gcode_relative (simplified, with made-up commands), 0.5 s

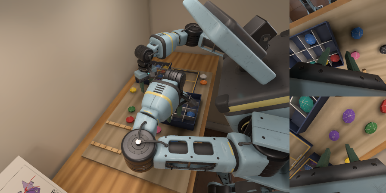R 569 -100 85, 1 0 -100, 52 86 1, 49. L 372 58 82, -1 -1 -100, 54 84 -1, 49. Base. Camera 231 609 693, 34 -68 -65, -92 -38 -9

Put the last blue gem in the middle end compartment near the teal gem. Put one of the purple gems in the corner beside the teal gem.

T1 G91 G1 X-31.2 Y12.4 Z-13.0 A-0.1 B0.0 C-4.8 S48.8
T2 G91 G1 X-23.4 Y70.7 Z-3.0 A0.0 B0.0 C-17.5 S49.1
